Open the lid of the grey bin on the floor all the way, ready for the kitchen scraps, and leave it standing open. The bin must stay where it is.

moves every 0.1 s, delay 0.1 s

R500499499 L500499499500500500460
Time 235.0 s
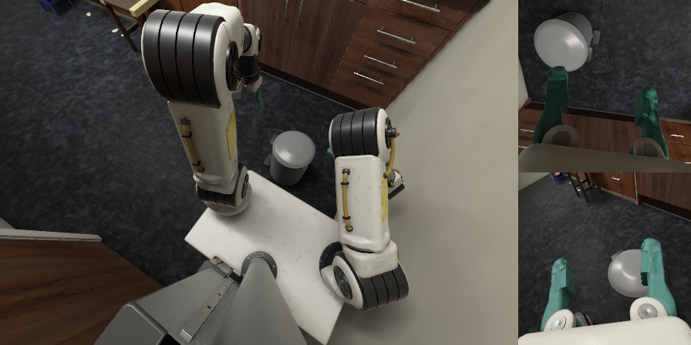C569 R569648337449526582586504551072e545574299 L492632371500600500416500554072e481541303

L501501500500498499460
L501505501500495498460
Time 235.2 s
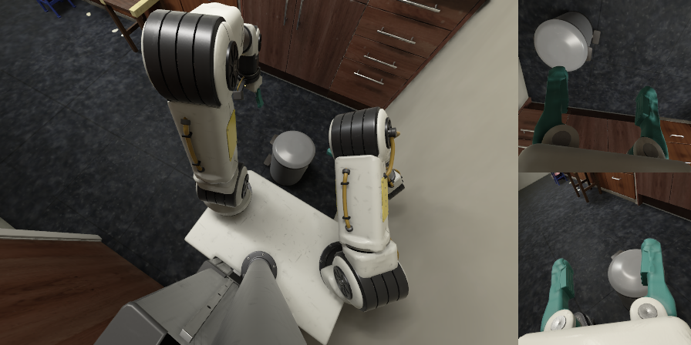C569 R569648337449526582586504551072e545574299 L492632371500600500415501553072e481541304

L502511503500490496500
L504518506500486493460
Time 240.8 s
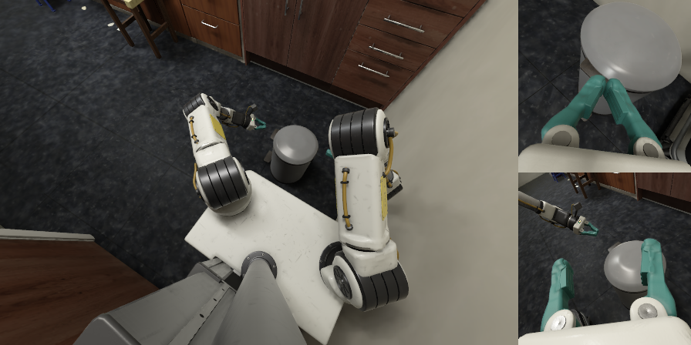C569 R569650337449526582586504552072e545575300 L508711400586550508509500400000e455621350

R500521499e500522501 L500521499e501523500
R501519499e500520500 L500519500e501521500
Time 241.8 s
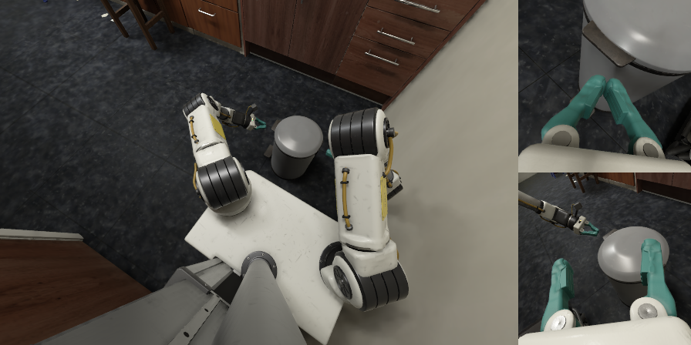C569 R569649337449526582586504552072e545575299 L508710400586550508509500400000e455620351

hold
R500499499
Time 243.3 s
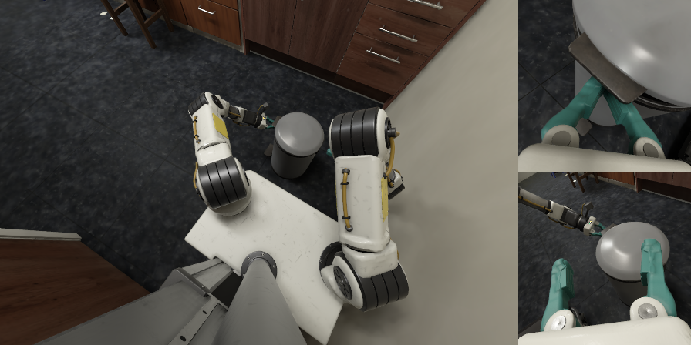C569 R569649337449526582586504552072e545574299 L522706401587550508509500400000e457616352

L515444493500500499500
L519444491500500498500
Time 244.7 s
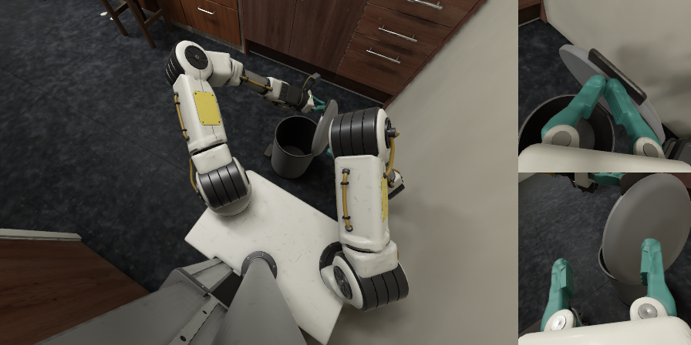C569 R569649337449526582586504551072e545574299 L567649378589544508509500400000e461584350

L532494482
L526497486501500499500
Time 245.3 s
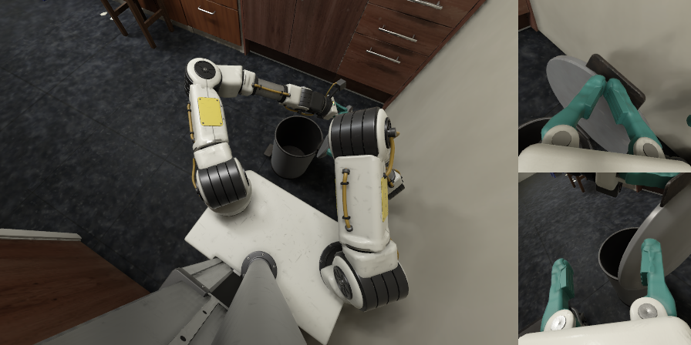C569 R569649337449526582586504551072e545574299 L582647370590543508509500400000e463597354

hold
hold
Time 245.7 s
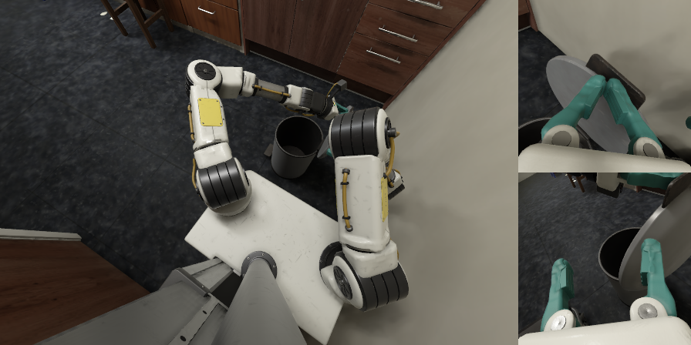C569 R569649337449526582586504551072e545574299 L580647370590542508509500400000e462596353

L465490507500500500540
L458489510500500500540
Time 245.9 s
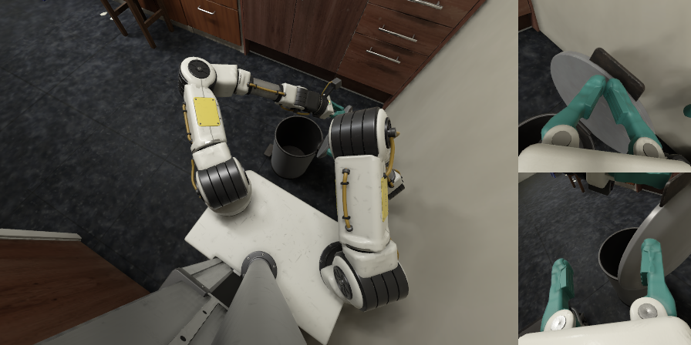C569 R569649337449526582586504552072e545574299 L574645372590542508509500400000e458589351

L457489510500500500540
L459490509500500500540
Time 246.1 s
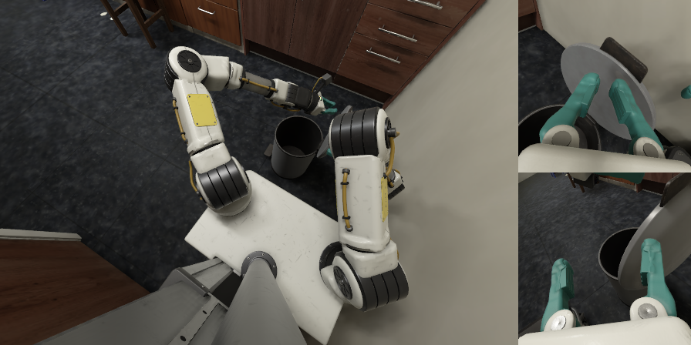C569 R569649337449526582586504552072e545574299 L565643374590542509509500400037e455581346

L468492507500501500535
L478495505
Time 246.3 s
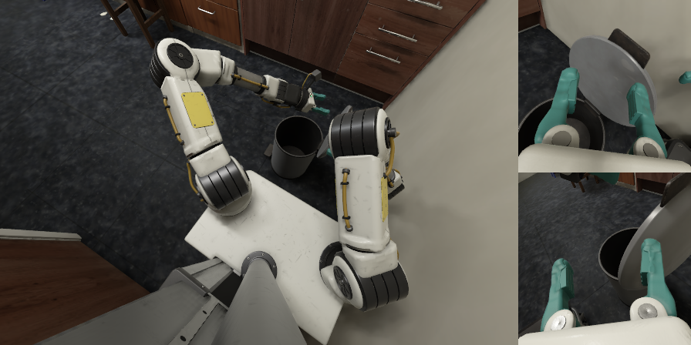C569 R569649337449526582586504552072e545574299 L558641375590542509509501400065e453575342

L488497502
hold
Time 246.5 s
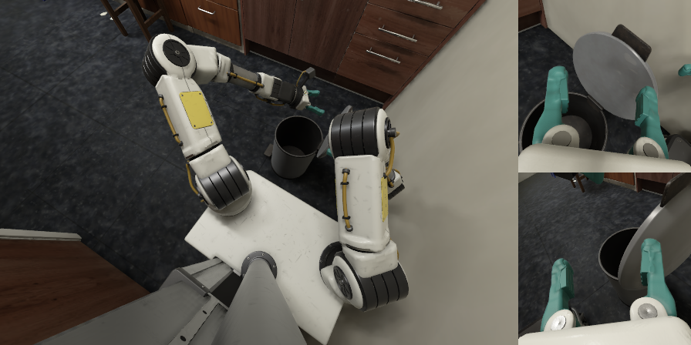C569 R569649337449526582586504552072e545574299 L555640376590542508509500400072e453573341

hold
hold
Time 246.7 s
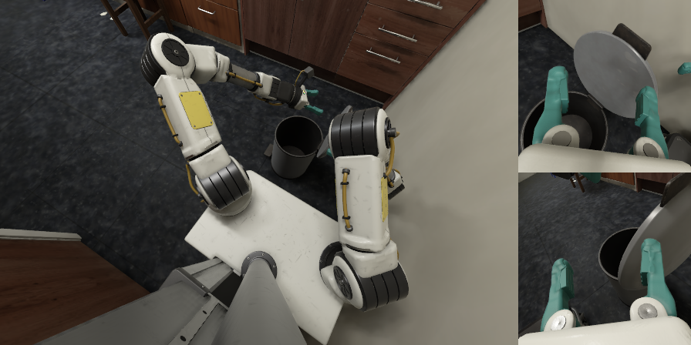C569 R569649337449526582586504552072e545574299 L555640376590542508509500400072e453572341

hold
hold
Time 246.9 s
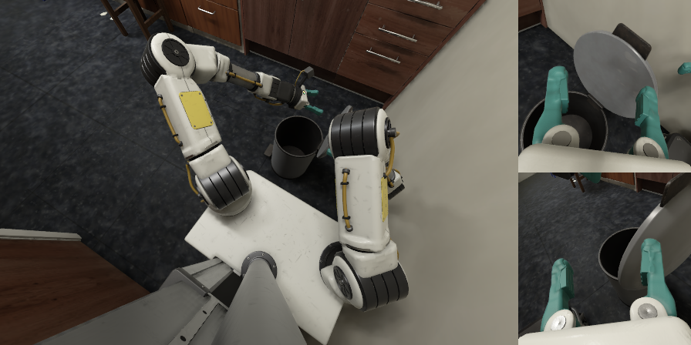C569 R569649337449526582586504552072e545574299 L555640376590542508509500400072e453572341

hold
hold
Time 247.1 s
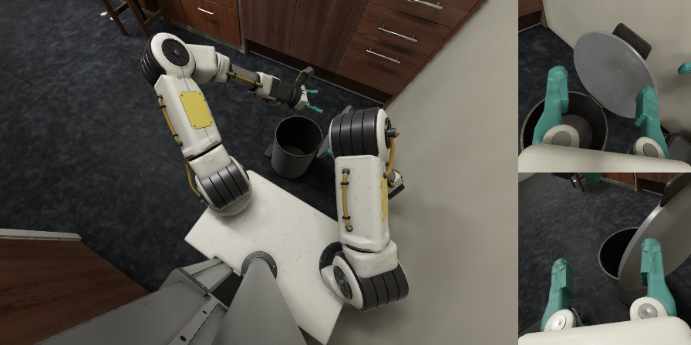C569 R569649337449526582586504552072e545574299 L555640376590542508509500400072e453572341

hold
hold
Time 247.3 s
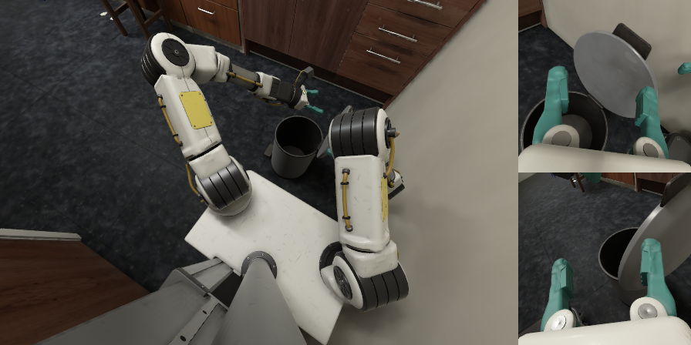C569 R569649337449526582586504552072e545574299 L555640376590542508509500400072e453572341

done
